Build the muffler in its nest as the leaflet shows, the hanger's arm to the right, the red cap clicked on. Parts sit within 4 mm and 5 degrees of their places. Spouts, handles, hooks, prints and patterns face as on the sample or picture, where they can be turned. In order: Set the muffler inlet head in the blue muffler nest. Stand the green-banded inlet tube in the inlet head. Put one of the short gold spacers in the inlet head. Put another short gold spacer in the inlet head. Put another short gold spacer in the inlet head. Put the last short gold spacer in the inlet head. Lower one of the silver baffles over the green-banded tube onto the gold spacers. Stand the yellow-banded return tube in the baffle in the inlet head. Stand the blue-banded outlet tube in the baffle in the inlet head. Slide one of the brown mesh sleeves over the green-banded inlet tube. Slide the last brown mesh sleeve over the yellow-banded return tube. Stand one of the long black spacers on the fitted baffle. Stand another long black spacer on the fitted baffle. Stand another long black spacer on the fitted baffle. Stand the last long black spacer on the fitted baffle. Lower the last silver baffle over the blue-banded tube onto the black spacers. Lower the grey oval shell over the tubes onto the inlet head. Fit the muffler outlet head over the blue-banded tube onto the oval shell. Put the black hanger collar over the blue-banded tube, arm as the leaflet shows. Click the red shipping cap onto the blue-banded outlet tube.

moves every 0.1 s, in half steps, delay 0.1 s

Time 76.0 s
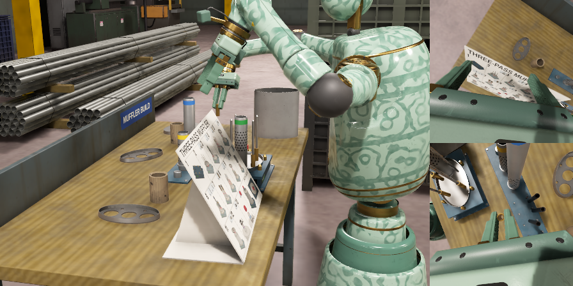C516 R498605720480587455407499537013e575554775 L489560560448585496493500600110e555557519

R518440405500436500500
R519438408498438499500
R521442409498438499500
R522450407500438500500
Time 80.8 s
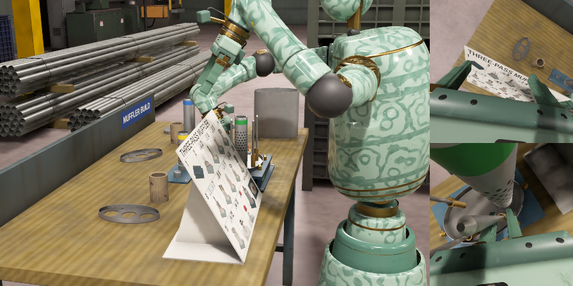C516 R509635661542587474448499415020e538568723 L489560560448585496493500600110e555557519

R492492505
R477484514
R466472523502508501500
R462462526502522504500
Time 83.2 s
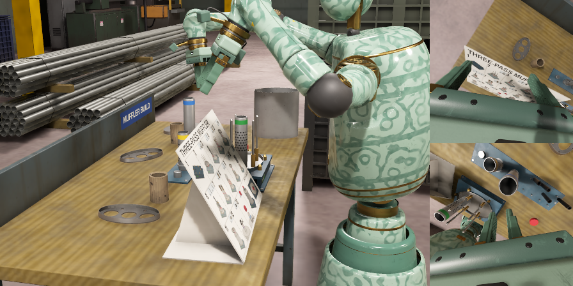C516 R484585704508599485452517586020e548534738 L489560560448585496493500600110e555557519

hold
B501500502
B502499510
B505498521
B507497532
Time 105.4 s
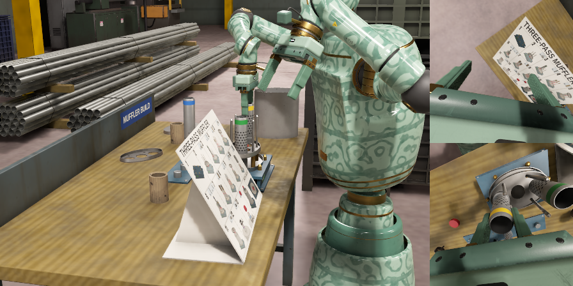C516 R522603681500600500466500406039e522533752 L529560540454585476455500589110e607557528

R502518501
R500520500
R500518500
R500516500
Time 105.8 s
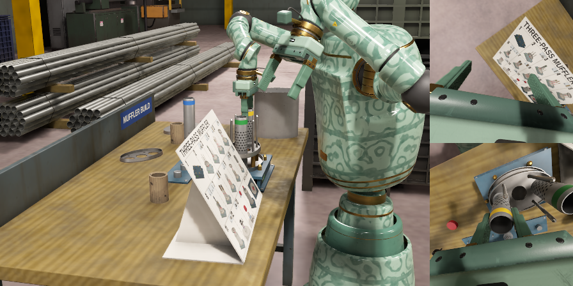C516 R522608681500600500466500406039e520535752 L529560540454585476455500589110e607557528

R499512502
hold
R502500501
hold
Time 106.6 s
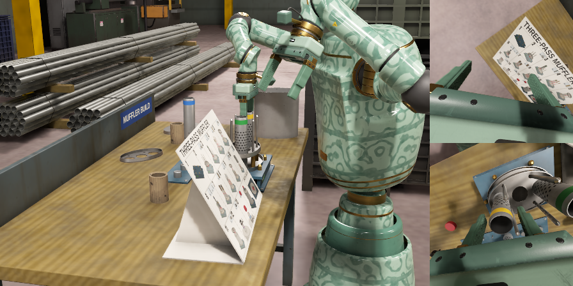C516 R521610681499600500467500406062e520537751 L529560540454585476455500589110e607557528

hold
R500488500
R500468500
R500448500
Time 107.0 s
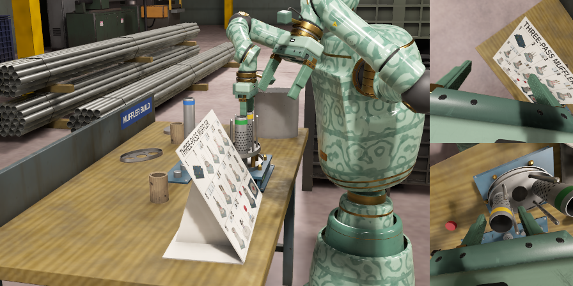C516 R521608681500600500467500406062e520536751 L529560540454585476455500589110e607557528

R502438501
R495438504502506501500
R479446510502518504500
R457452520503530507500
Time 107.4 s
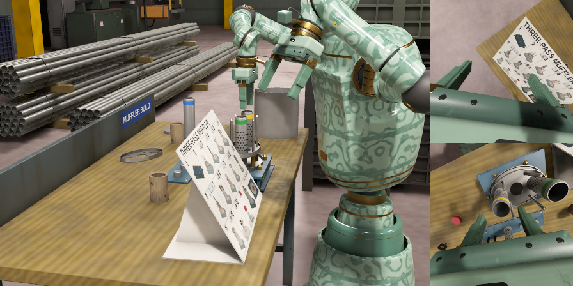C516 R521596681499600500463500407062e523530753 L529560540454585476455500589110e607557528

R430452531505540510500
R412454541507546512500
R404460546510544514500
R404472546513542513500
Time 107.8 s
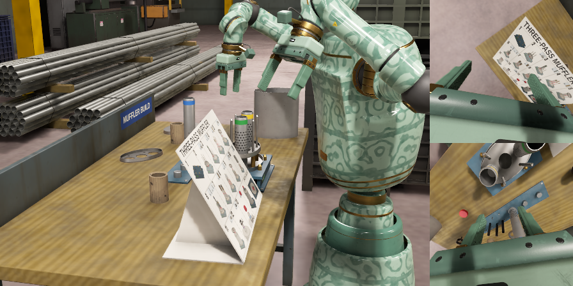C516 R505586688493600505438499422062e527526756 L529560540454585476455500589110e607557528

R402486546514544511500
R399500547512544510500
R399508547512544510500
R415514540512538508500
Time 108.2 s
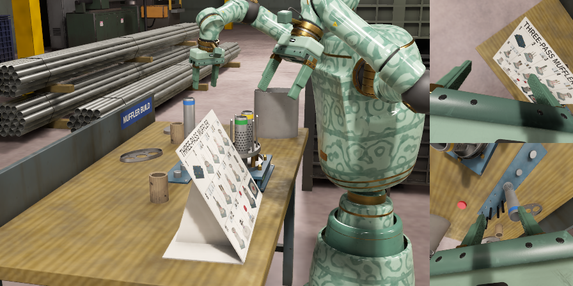C516 R484583698489598517416500445062e527524752 L529560540454585476455500589110e607557528

R440518531508532505500
R465518518505522503500
R486510507503508502500
hold
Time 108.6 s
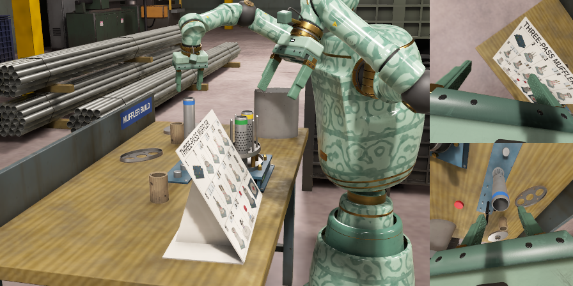C516 R472587704491597524407500464062e523526747 L529560540454585476455500589110e607557528

hold
hold
hold
R503520499
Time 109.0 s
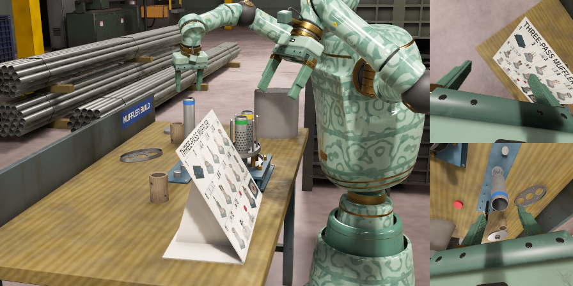C516 R472587704490597524407500463062e523526747 L529560540454585476455500589110e607557528

R503542499
R502554501
R500554500
R502546501
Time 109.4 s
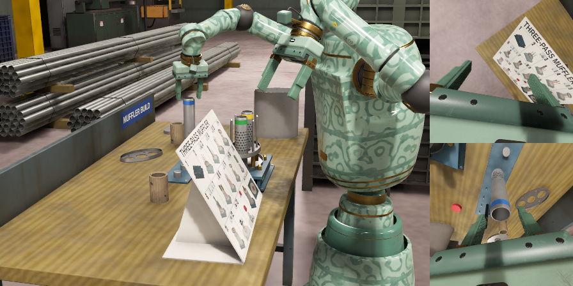C516 R472596703490596524407500463062e521530747 L529560540454585476455500589110e607557528

R502534501
R500516500
hold
hold
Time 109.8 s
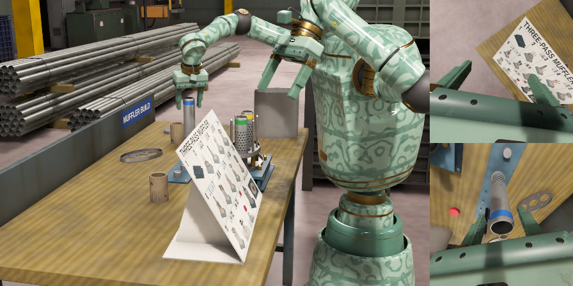C516 R472602703490597524407500463062e520534748 L529560540454585476455500589110e607557528

hold
hold
R502498501500500500472
hold
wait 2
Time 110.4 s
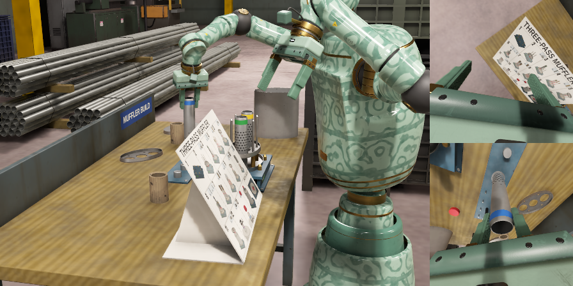C516 R472602703490597524407500463039e520534748 L529560540454585476455500589110e607557528

R500496500
R500482500502500501494
R500464500
R503450499
R503444499
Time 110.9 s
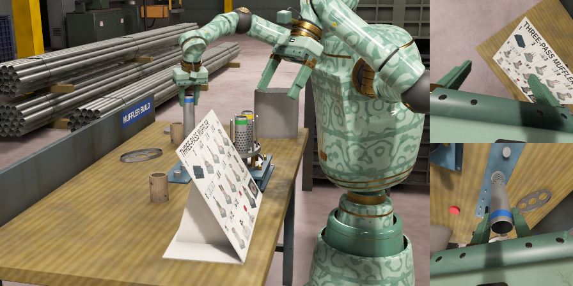C516 R472598703490596525407500463039e520532747 L529560540454585476455500589110e607557528

R503446499499502502500
R504444498499506502500
R516438486500520500500
R529432473500534500500
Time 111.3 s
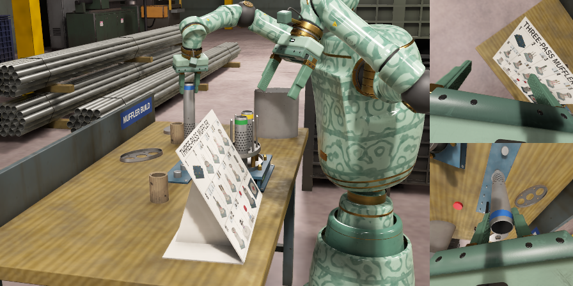C516 R473587703490596525406499465039e523526747 L529560540454585476455500589110e607557528

R542426460500542500500
R549418453500548500500
R554416449500550500500
R555420447499550502500
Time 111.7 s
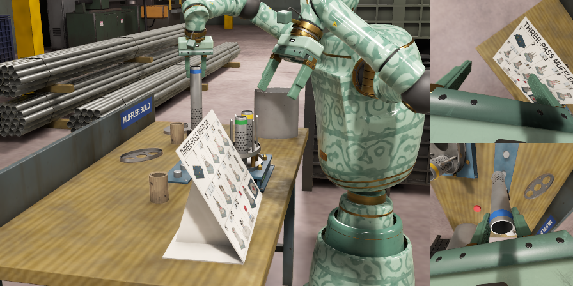C516 R481572696498596526400499494039e526518739 L529560540454585476455500589110e607557528

R556424446499550502500
R559430445500552500500
R568438442500552500500
R573452442500548500500
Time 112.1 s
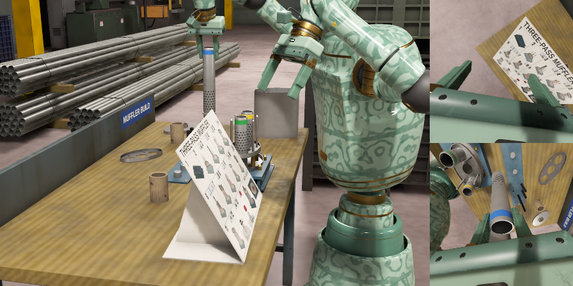C516 R493556684507597525405499532039e531510729 L529560540454585476455500589110e607557528

R574474448498544499500
R571500455498542499500
R565532468500546500500e482518517
R557560477500550500500e470534528
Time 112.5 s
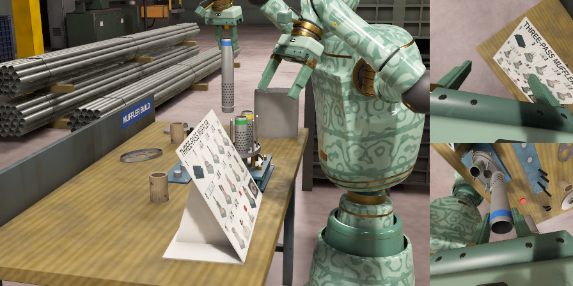C516 R509550672515597520421499562039e533507725 L529560540454585476455500589110e607557528

R546582484498546499500e459550531
R534592491499540497500e457558530
R519578496499528497500e467548522
R511556498498516499500
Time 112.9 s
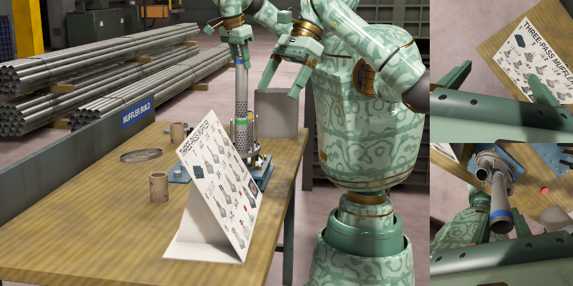C516 R518566668520597514446499584039e526516731 L529560540454585476455500589110e607557528

R506528499
R502508501500502500500
hold
hold
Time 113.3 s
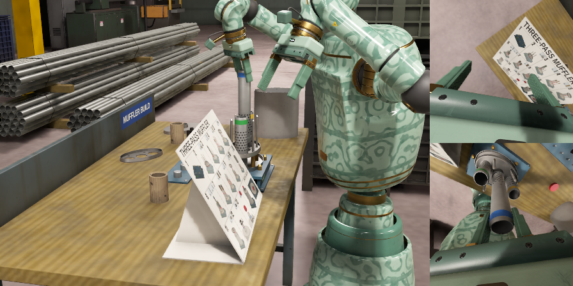C516 R520574668522597512452500588039e523521733 L529560540454585476455500589110e607557528

R500506500
R500514500
R502520501
R502522501
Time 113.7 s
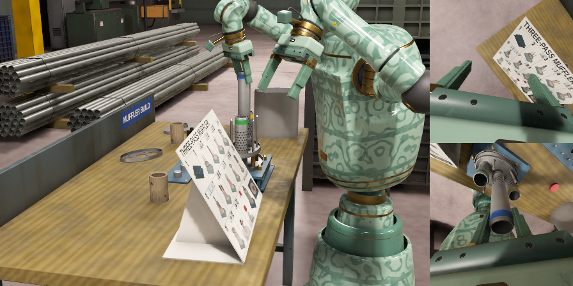C516 R520575668522597512452500588039e522522733 L529560540454585476455500589110e607557528

R502520501
R500518500
R500518500
R502518501
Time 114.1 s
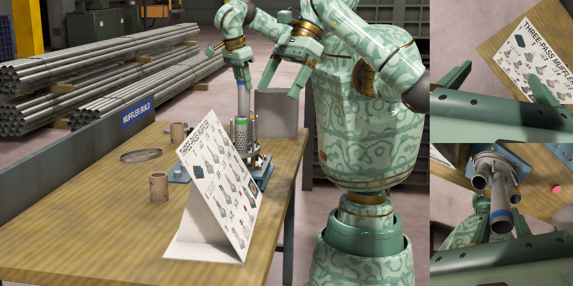C516 R520580668522597512453500588039e521525733 L529560540454585476455500589110e607557528

R502516501
R502514501
R500508500
hold
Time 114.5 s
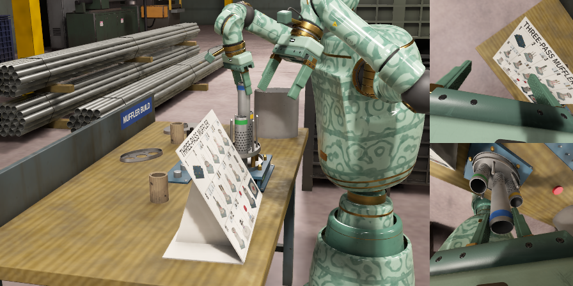C516 R520584668522597512453500588039e520527733 L529560540454585476455500589110e607557528

hold
hold
R502500501500498500539
hold
hold
